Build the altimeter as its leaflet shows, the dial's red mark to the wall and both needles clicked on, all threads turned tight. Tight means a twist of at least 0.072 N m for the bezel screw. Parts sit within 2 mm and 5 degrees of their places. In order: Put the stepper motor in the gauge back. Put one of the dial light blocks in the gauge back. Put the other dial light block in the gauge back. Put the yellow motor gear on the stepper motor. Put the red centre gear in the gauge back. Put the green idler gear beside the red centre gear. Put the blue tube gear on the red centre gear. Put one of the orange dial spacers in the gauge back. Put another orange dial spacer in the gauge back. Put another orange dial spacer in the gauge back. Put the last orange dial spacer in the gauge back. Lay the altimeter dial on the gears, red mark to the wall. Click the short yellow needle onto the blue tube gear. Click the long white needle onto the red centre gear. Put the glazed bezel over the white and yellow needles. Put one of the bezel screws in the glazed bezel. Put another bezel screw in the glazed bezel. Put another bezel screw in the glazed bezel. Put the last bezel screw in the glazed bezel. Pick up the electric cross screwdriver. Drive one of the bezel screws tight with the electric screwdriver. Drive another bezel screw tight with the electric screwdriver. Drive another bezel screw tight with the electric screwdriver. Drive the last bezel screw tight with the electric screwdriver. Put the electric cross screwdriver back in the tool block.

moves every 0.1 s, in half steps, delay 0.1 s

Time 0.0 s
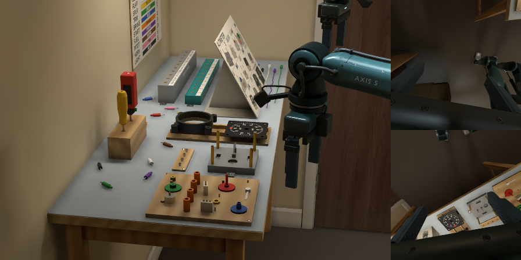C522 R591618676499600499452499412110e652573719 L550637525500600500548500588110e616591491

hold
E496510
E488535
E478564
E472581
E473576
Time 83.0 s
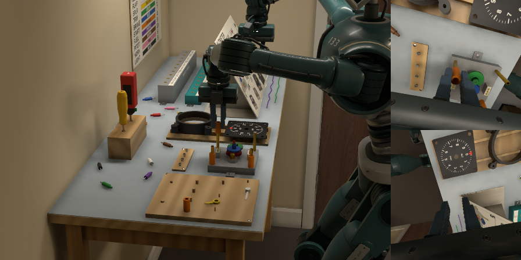C522 R546651751500600500401500516024e599592804 L515683697500600500599500483016e524608625

L500520500
L500536500
L500544500
L498542500e498518511
L500536500
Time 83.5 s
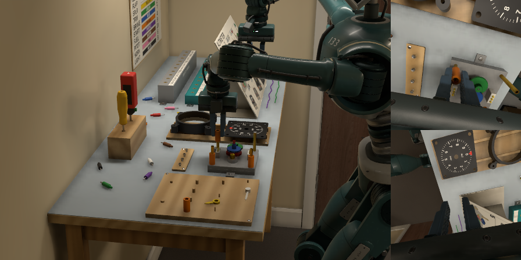C522 R546651751500600500401500516024e599592804 L515691697500600500599500483016e523612626

L500528500
L500518500
hold
hold
L500500500500500500510
L500500500500500500508
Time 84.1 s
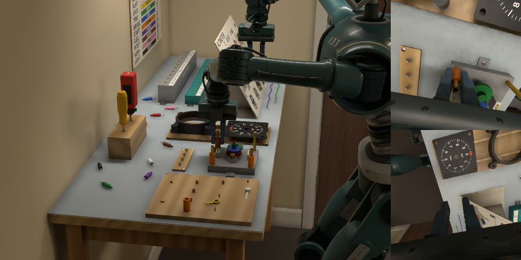C522 R546651751500600500401500516024e599592804 L515696697500600500599500483016e523615627

hold
hold
L500480500
L500444500
L497428484500500500505
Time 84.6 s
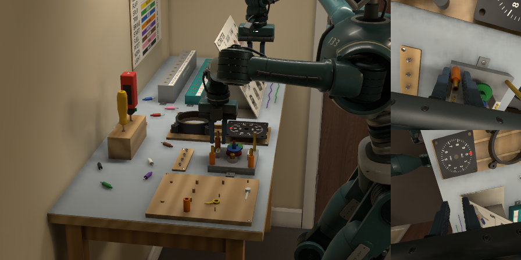C522 R546651751500600500401500516024e599592804 L515695697500600500599500483024e523614626

L491440459e506462454
L484466432e507472436
L479490412e510488417
L477502404e513498412
L477506401e518502416
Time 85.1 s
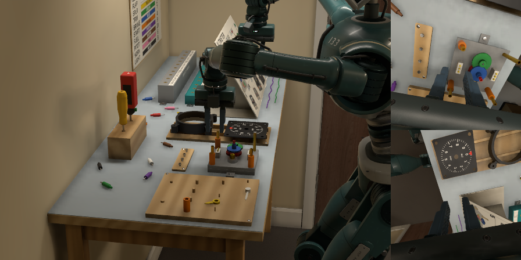C522 R546651751500600500401500516024e599592804 L512682686499600500599501483029e525607612

L475506401e524504415
L475508401e528506418
L477508403e531508423
L477510403e536510425
L477510401e537510433
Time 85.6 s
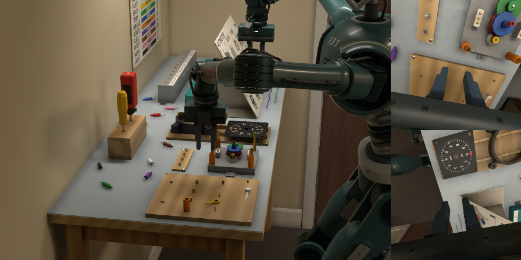C522 R546651751500600500401500516024e599592804 L505684656500600500599500483029e532608588

L477510401e540510436
L477510403e541510442
L477510403
L475510403
L475510401
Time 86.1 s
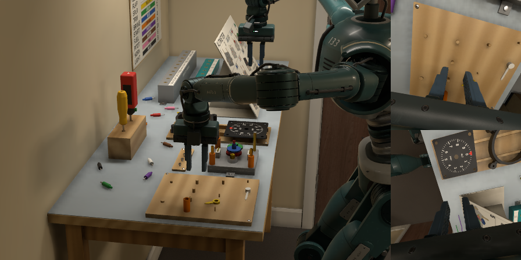C522 R546651751500600500401500516024e599592804 L499686631500600500599500483029e543611571

L478514410
L483524426e523512478
L490524453e514504487
L495512481
hold
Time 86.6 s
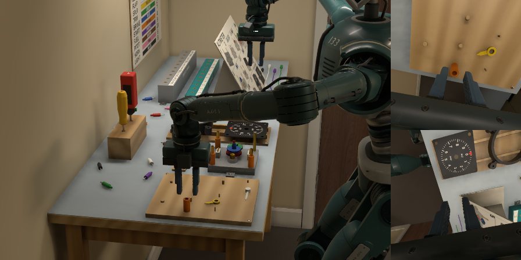C522 R546651751500600500401500516024e599592804 L493692607500600500599500483029e551615563

hold
hold
L500514500
L498528500
L498532498
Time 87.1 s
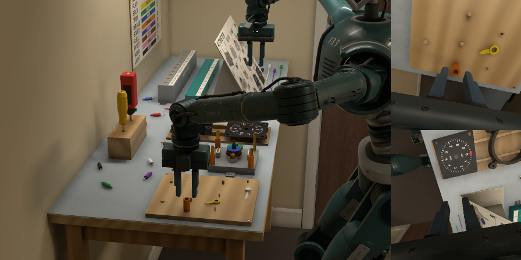C522 R546651751500600500401500516024e599592804 L493693607500600500599500483029e550615563

L500526498
L500516500
hold
hold
L500498500500500500479
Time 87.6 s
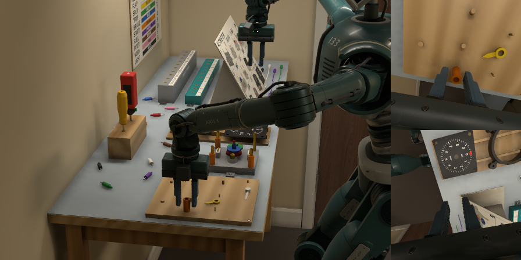C522 R546651751500600500401500516024e599592804 L493699607500600500599500483029e549617564

hold
hold
hold
hold
hold
L500488500
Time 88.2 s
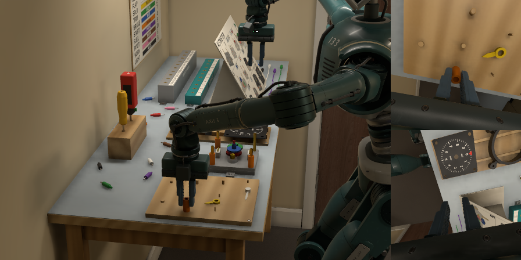C522 R546651751500600500401500516024e599592804 L493698607500600500599500483016e549617564

L503474504
L517462527
L532456555
L544466576e490478512
L550480587e479478522
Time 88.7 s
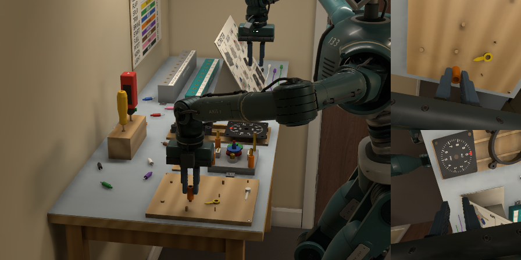C522 R546651751500600500401500516024e599592804 L497691613500600500599500483016e550615564

L553486592
L553486592
L552488590
L553486592
L553486592e459480558
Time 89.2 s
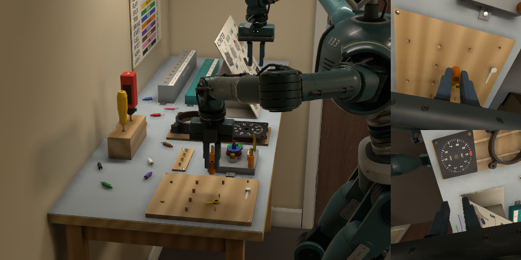C522 R546651751500600500401500516024e599592804 L511686637500600499599500484015e542611572

L552486590e461476566
L553486592
L553486592
L553486592
L553486592
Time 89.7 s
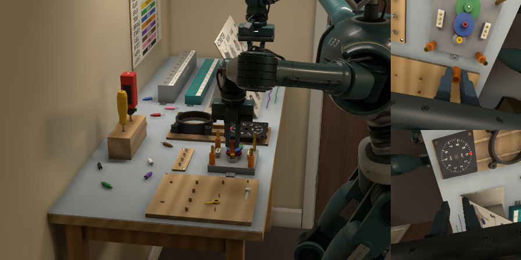C522 R546651751500600500401500516024e599592803 L525682663500600500599500484015e531606591

L552486590e478482595
L552488588
L544498580
L536510565
L521510537
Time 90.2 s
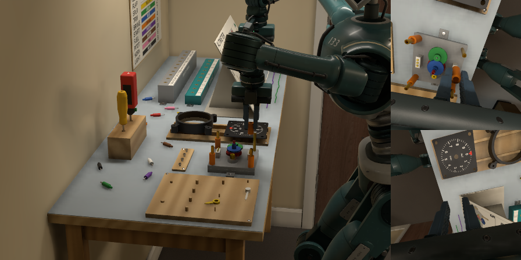C522 R546651751500600500401500516024e599592803 L539680687500600499599500483015e525603617

hold
hold
hold
L498510500500500502500
L498518500
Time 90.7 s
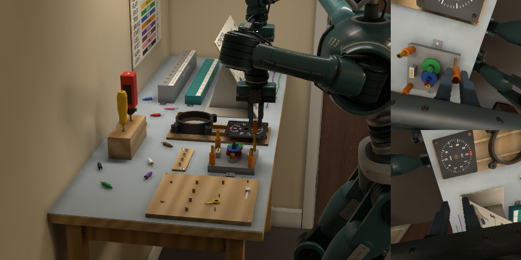C522 R546651751500600500401500516024e599592803 L542681692500600500599500483015e525604622

L500514500
hold
hold
hold
L498518498
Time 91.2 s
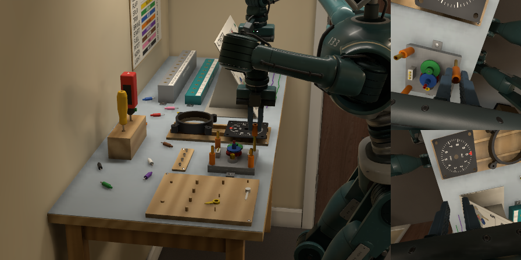C522 R546651751500600500401500516024e599592804 L542683692499600500599501483015e525605622

L498538498
L498546500
L498544500e495520509
L498536500e498512511
L498528498
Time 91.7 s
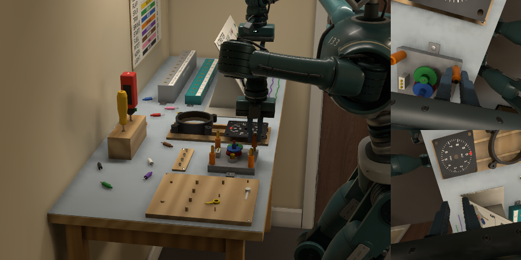C522 R546651751500600500401500516024e599592804 L542692692499600500599501483015e524610624

L498516498
hold
hold
L498502500498500500510
L498502500498500500509
hold
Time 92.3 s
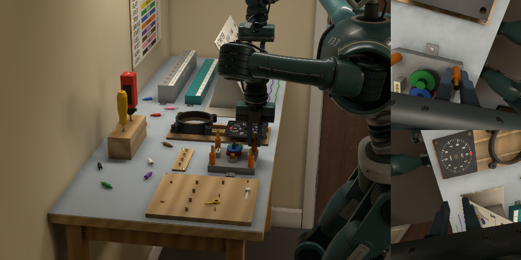C522 R546651751500600500401500516024e599592804 L542696692499600500599501483017e523611625

hold
R498504498500506502500 L502492500
R483524493502528502500 L502462500
R469546483504552499500 L500434502500498500500
R462554478504564497500e443502477 L504436513502486500500
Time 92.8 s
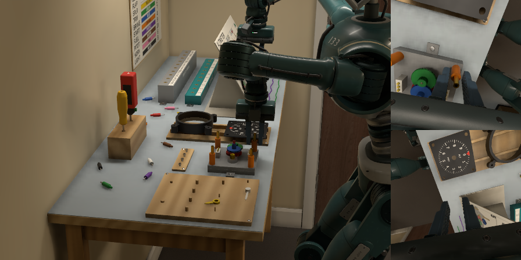C522 R544653750500600501403500525024e597591803 L542693692499600500599501483024e524610625

R462556478502568500500e443510477 L513454526502470500500
R462556480502566500500e447506477 L522482545502452500500
R462554480502564500500e449502472 L526504558502438500500
R462554480502566500500e448510470 L527514560502432500500
R462554478502566500500e449528476 L524514555504432501500
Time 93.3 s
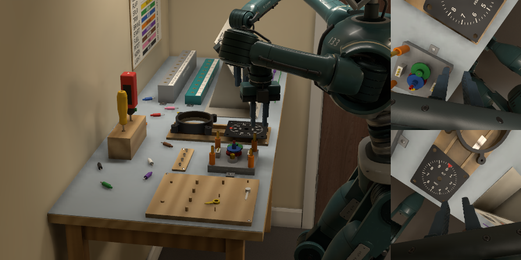C522 R534668745503600502436500577024e581592795 L546684701499600501598501518024e525605632

R462556478502566500500e452534478 L523512553504430501500
R462556478502566498500e453528474 L524514555502430502500
R464552480500566498500e458520471 L524514557502432502500
R468550481500562500500 L526516556502432502500
R477548486500542500500 L526516556503432504500
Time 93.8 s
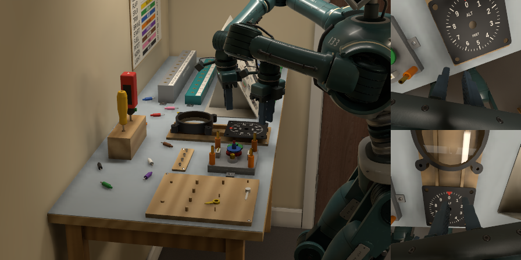C522 R523684739507600500495500600024e567599788 L553687716496600502567501574024e529606650

R484544493500522500500 L523516553503434504500e529506560
R493526497500510500500 L519522541502448502500
R498508498 L513528528502464502500e514526532
L507520515502482502500
L501506504
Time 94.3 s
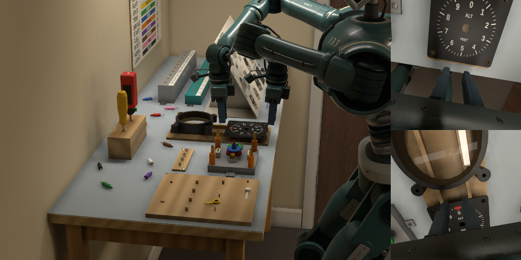C522 R519693737507600499517500599024e562604784 L558692728493600501522501597024e536610664

hold
hold
R496520499e496520503 L498518500e493526497
R494540499e492540503 L498538502500502498500e492548499
R496540501 L496538501e493546497
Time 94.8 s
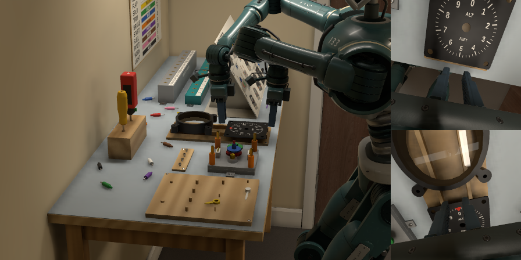C522 R519694736507600499517500599024e562605784 L559696729492600501518500598024e535613664

R502526500 L496524501500500500500e495534497
R508512497 L494512501e498522498
R510504496 L492504501e495518495
hold
R504500499500500500500
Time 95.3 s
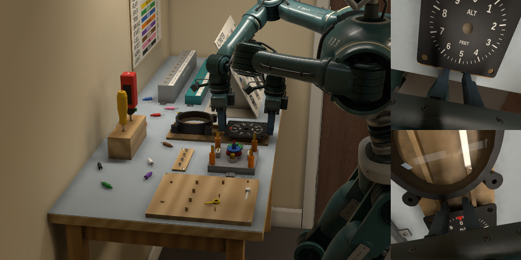C522 R519700736507600499517500599024e561610784 L558702730494600501518500598024e534622663

hold
hold
R504472499 L494470501
R504442499 L494440499
R503432491 L494430491
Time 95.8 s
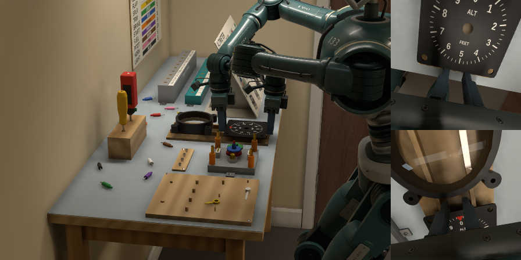C522 R519700736506600499517500599024e561609785 L557701730494600501518500598024e534621663

R501438482 L493436481
R495448460 L485446460
R491462439 L479460439e478462443
R486480419500500498500 L476478421
R485494411 L472494411
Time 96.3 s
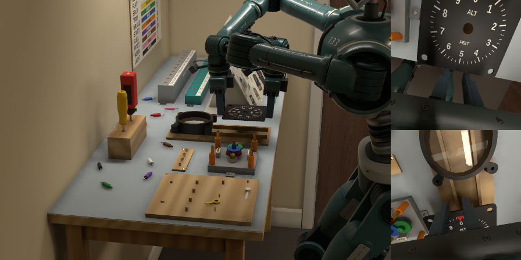C522 R518684730506600499517500599024e560602781 L556685724494600501519500598024e530612653

R484500407 L472500407
R484502405 L472500407
R485502405 L474498407
R486500407 L474500407e496486407
R484502407e473508415 L472500407
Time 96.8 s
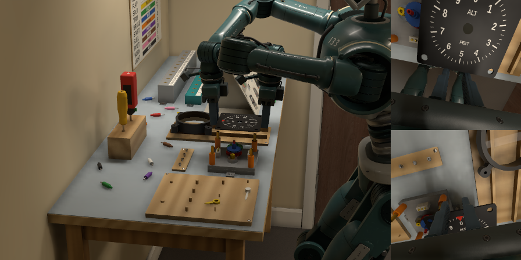C522 R511682703506600499517500598024e549603762 L550683697494600502519499598024e524609629

R487502411 L472500411
R492508432 L480508434
R499516460 L486512464
R503512483 L491508485
L493502497
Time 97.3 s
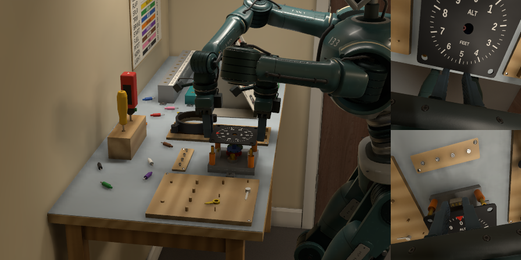C522 R507684684506600499518500598024e544607744 L545685678495600502519499598024e525609608

L494500499
hold
hold
R506504497 L494502501
R506508497 L494506501501498504500
R506512497500496498500 L494508501
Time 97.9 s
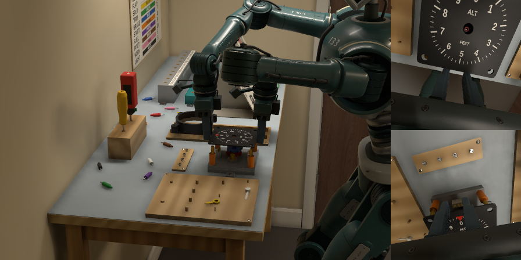C522 R507684684506600499518500598024e544607743 L545686677494600501518500598024e525609608

R508512497 L494508501500498502500
R508512497 L494510501
R508512499 L494512501
R506510499
hold
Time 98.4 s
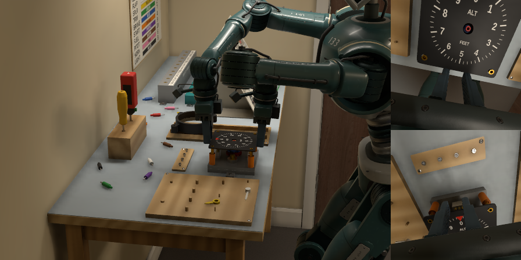C522 R507687683506600499516501599024e544609743 L545689677494600501518500598024e525611609

hold
hold
R508508499 L494508501
R508516499 L494516501
R508522499 L494518501
R506520499 L494516501
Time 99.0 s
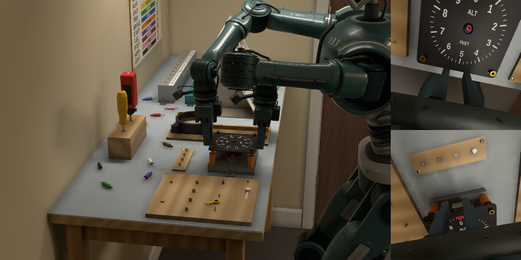C522 R507689684505600498516501599024e544610743 L545691677494600501518500598024e524612609

R506512499 L494510501
hold
R508502499
hold
R506502499
R500502500 L500500500
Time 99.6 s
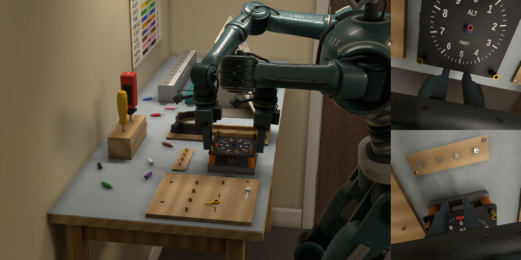C522 R507692684506600498516501599024e543611742 L545693677494600501518500598024e524614609

R494498501 L506498499
R492488501 L508488499
R495476505500502500510 L501476496500498500507
R491460530500510502500 L488460476500496500500
R482450560502518502500 L476452453500492498500e522464437
